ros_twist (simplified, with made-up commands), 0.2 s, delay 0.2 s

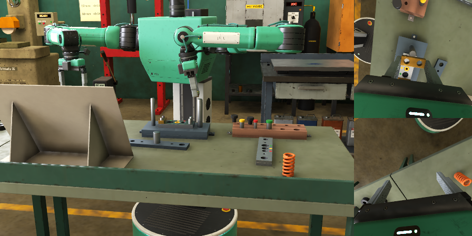R 406 -349 145, 1 0 -100, 0 100 0, 110. L 431 245 169, -5 18 -98, 94 33 1, 55. Base. Camera 1781 804 474, -87 -41 -27, -42 91 -2

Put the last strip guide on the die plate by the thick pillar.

right_twist: {linear: {x: -0.001, y: 0.002, z: 0.001}, angular: {x: 0.00, y: 0.00, z: 0.00}}
right_gripper: {position: 0.110}
left_twist: {linear: {x: 0.005, y: -0.013, z: -0.156}, angular: {x: 0.02, y: 0.01, z: -0.05}}
left_gripper: {position: 0.045}
cmd_vel: {linear: {x: 0.000, y: 0.000}, angular: {z: 0.00}}
